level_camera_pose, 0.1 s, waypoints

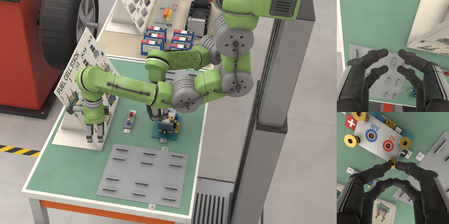R 13 1196 1288, 1 100 1, 39 0 -92, 5, tips 18 -10 145, 18 11 144, -18 5 144, -18 -5 144. L -195 1166 1142, 0 100 0, -5 0 100, 17, tips 18 17 147, 18 -16 147, -18 -16 147, -18 16 147. Base. Camera 1296, 3 67 74, 100 -5 0
R503799572501600501539500408005t500500500i500500500m500500500r500500500 L451792535500600500495500600017t500500500i500500500m500500500r500500500 B500500500

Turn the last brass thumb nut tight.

R503802573501600501516501401000t501515494i500477490m500481490r500519489 L451792535500600500496500600017
